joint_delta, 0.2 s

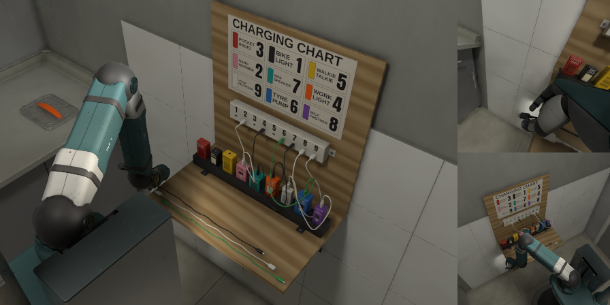R joints 62 62 117 -42 35, 326 -429 851, 38 1 -92, 2 -100 0, 11, tips 15 28 124, 15 65 126, 6 44 75. Torso joints 784. Base. Camera -579 230 1989, 48 -56 -67, -76 -65 0

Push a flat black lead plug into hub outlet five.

R497516493488510501t500500500i500501500m500500500 B500500500
